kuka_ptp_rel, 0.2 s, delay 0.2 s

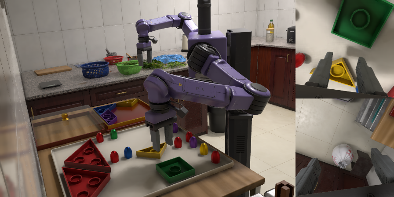R joints 150 61 46 123 85 104 -140, 400 -245 200, 0 0 -100, 36 93 0, 94. L joints 120 137 77 121 -52 -137 -6, 210 575 75, 0 -1 -100, 68 73 -1, 45. Torso joints 726. Base. Camera 94 1388 502, 18 -93 -31, -98 -16 -8

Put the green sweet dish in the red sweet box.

R: PTP_REL {A1 0.06, A2 0.09, A3 -0.04, A4 0.03, A5 -0.04, A6 0.04, A7 -0.05}
L: PTP_REL {A1 -0.40, A2 0.73, A3 -0.33, A4 -1.77, A5 -2.72, A6 2.69, A7 -5.26}
